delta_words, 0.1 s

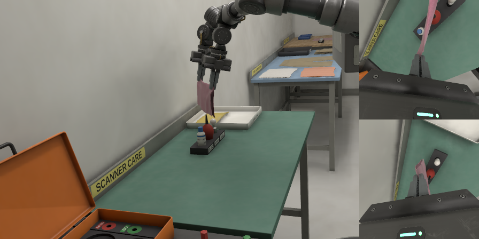R 60 336 1896, -25 97 -5, 95 26 18, 2. L 102 337 1684, -26 97 -5, 95 26 18, 3. Base. Camera 625, -3 27 96, 99 10 0

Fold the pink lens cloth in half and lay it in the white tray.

R right 1 down 1 away 2 tipaway 0 close 2 L away 2 tipaway 0 close 1 B506500444
